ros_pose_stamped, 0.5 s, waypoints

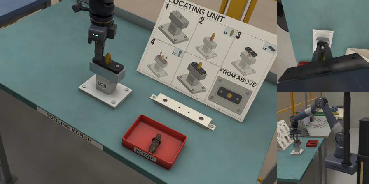R 542 105 138, 0 0 -100, 69 72 0, 15. Base. Camera 127 -593 723, 49 56 -67, 82 -56 13
pose: {position: {x: 0.5420, y: 0.1054, z: 0.1378}, orientation: {x: -0.373, y: -0.928, z: -0.001, w: 0.001}}
gripper: {position: 0.0148}
base: {forward: 0.0000, left: 0.0000, turn_left: 0.000}

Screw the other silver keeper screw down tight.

pose: {position: {x: 0.5424, y: 0.1058, z: 0.1378}, orientation: {x: 0.213, y: -0.977, z: -0.002, w: 0.000}}
base: {forward: -0.0001, left: 0.0000, turn_left: 0.000}
